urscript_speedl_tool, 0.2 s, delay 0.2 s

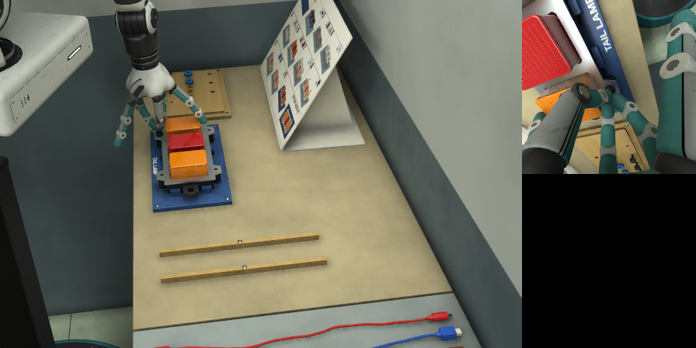R -251 835 1419, 7 100 0, -37 2 93, 0, tips 0 -6 143, 99 -32 141, 6 5 145, -6 5 145, -94 -31 143. Base. Camera 901, -2 57 82, 100 3 0

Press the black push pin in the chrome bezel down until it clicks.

speedl(in_tool([-0.005, -0.001, -0.041, 0.00, 0.00, 0.00]), a=5)
rq_move(255)
set_thumb([0.000, -0.025, 0.016])
set_index([0.019, -0.010, -0.015])
set_middle([0.016, 0.022, 0.015])
set_ring([-0.016, 0.022, 0.014])
set_little([-0.032, -0.011, -0.016])
set_base([0.000, 0.000, 0.00])
